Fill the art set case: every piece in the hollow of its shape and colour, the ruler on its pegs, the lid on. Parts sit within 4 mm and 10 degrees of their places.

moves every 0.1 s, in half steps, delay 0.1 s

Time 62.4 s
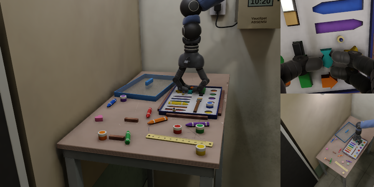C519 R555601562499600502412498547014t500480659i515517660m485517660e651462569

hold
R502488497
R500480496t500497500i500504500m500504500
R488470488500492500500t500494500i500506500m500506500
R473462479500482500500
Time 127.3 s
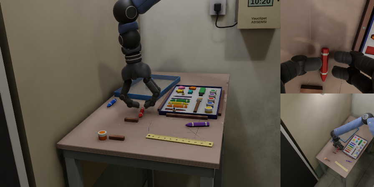C519 R501600515512599498598488485018t500479659i515520660m485519660e576451542

R501514498e489510491
R503512499t500504500i500495500m500496500
R501506498t500505500m500495500
R502502497i500495500m500495500
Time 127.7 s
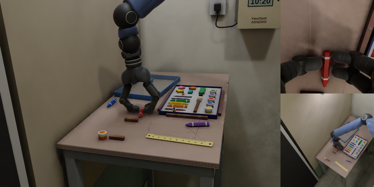C519 R501603516512599498598488485012t500482659i515516660m485516660e575452541

Rt500504500i500495500m500495500
Rt500503500i500495500m500495500
Rt500499500i500499500m500499500
Rt500501498i500498498m500499498
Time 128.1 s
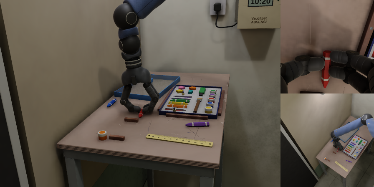C519 R501603515512599498598488485007t500484659i515513661m485513661e575452541

R504498498500498500500t500503497i500497497m500497497
R510492499500488500500
R518482497499476502500t500505498i500496499m500496499
R530472497498458503500e525488520
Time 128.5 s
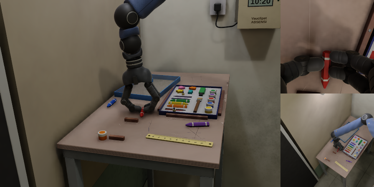C519 R502602515511599499599489494007t500483658i515513660m485513660e577450542

R543462498498440503500e543486530
R553456497498426503500i500496498m500496498
R560454496498416503500e551476535
R560466496499410502500e550486532
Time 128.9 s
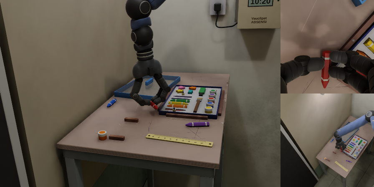C519 R513593515507600503588492547007t500484659i515513661m485513660e588444550

R562486497500410500500e541490525
R553506497501420498500
R546522497501434498500
R534526497501452498500
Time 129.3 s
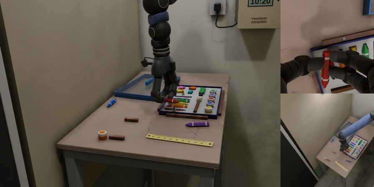C519 R525594515504600508545491589007t500484659i515513661m485513660e595443554

R523520497500468500500
R511512497500484500500
R505508499e535562516
Re531560514
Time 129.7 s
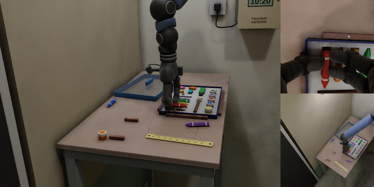C519 R528598515503600509530491595006t500484659i515513661m485513660e598448556

hold
hold
hold
R499500497
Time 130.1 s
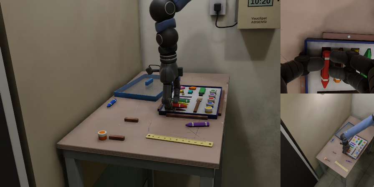C519 R528599516503600509531491595006t500484659i515513661m485513660e600451556

R500502500
R500504500
R500504500t500504498i500497498m500497498
R501504498t500501499i500499499m500499499
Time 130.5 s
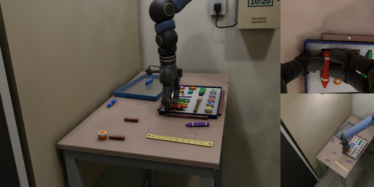C519 R528600516503600508531491595007t500484659i515513661m485513660e599451556

R502504497501498503500t500499500i500501500m500501500
Rt500498500i500502500m500502500
R502496497500500500500t500496500i500504500m500504500
hold
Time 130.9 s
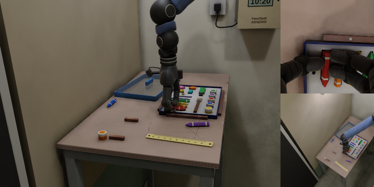C519 R528601516502600509530491595011t500482659i515515661m485515660e599452556

R499498497t500499500i500503500m500503500
R501496498t500498500i500504500m500504500
R501488498t500489501i500512500m500512500
R501480498500502500500t500482502i500519503m500519503
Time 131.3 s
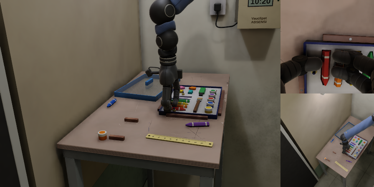C519 R527600516503600509530491595021t500477659i515521661m485521660e600451556

R498472499502512501500t500482509i500524516m500524516
R493462500501524503500t500482516i500516514m500516514
R485452505501540503500t500488514m500507509
R479446508501558505500i500506505m500506505
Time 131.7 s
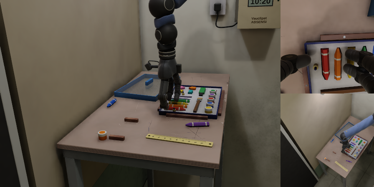C519 R526593517502600508547492588067t500454674i515543675m485544675e602449557

R473454510501572505500i500505503m500505503e503492502
R472468511500582507500e498502499
R469482512500586507500t500499499e497512498
R470494512501586505500t500499500e493518496
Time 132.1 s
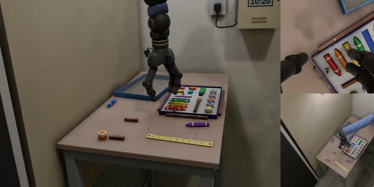C519 R519586520502600507589495544074t500452676i515548678m485548678e602449558

R470496512501586505500e490522494
R469496512501588505500e490520494
R471498510503586507500e488520493
R471496510503586507500e488520493
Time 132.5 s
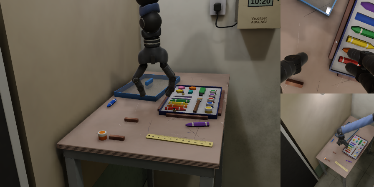C519 R512586523502600506598499479075t500451676i515548678m485548678e600452556

R470496512501586505500
R470498512500588507500
R470498512501586505500
R472498511501586505500
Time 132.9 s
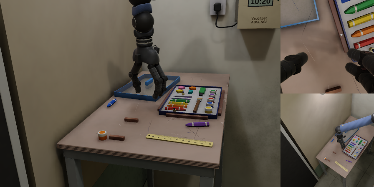C519 R505586526502600504563502423075t500451676i515548678m485548678e598457555

R471496510501586505500e487520490
R471496510500586504500e486518489
R470494512500586504500e479518488
R471498513501586503500
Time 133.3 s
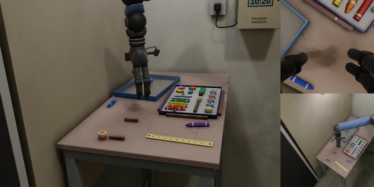C519 R499586529501600503510503401075t500451676i515548678m485548678e596460553

R470496512502588504500
R471496510502588504500
R471496510500586504500
R472498511501586503500e480520483
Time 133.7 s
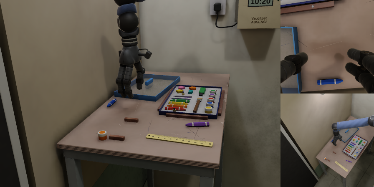C519 R491586532501600502439502421075t500451676i515548678m485548678e592466550

R471496513501586503500e471500483
R469496512501586503500e469496482
R468498511501586503500e475512480
R471504510501584503500e476526478
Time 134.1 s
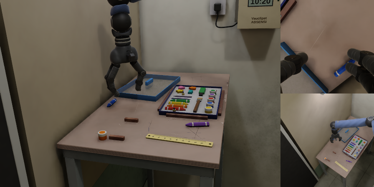C519 R484586536500600501403501476075t500451676i515548678m485548678e586466547

R475512511499576502500e474530477
R479516508499566502500e474528477
R485514505502548501500
R490506501502530501500
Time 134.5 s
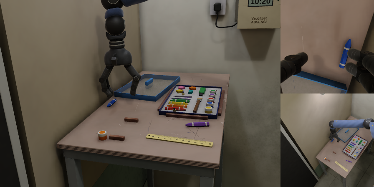C519 R479589538501600500403501526075t500451676i515548678m485548678e582471543

R498502499502514501500
R501498498
R501496498499500502500
hold
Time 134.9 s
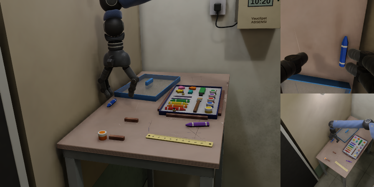C519 R478590538500600500405500532075t500451676i515548678m485548678e582472542

hold
R501500498
R500504500
R501508498
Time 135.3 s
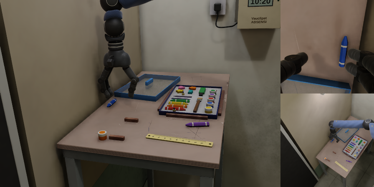C519 R478591539500600500405500532075t500451676i515548678m485548678e582473542

R502510497
R502512497
R501512498
R504512498
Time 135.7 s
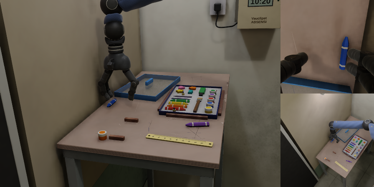C519 R478595539500600500405500532075t500451676i515548678m485548678e581474541

R504512498
R502508497
R502502497
R505498496
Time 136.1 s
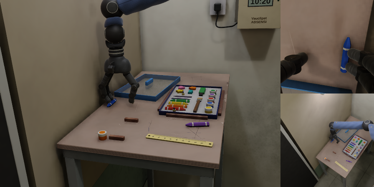C519 R478597539500600500405500532075t500451676i515548678m485548678e581476541

R510498494
R517498491
R522498490
R529498490
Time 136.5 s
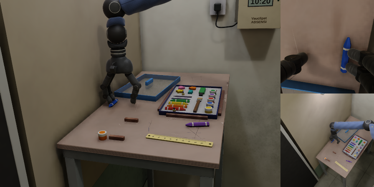C519 R481597538500600500405500532075t500451676i515548678m485548678e584476543

R530498488
R529498490
R525498489
R520498491
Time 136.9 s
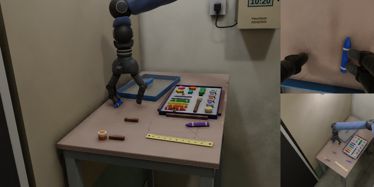C519 R487597536499600500405499532075t500451676i515548678m485548678e590476547

R513498494m500499500
R505494496i500499500
R498488499t500504496i500496497m500496497
R498478499t500509490i500488485m500488485
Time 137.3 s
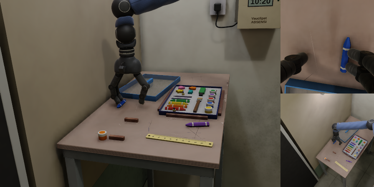C519 R488596535500600500405500532072t500452676i515547677m485547677e591476547

R499468497t500512485i500487483m500487483e491484499
R501456498t500511486i500489487m500489487e493476503
R501450498t500508492i500490495m500490495e495470504
R502454497i500490499m500490499e489460503
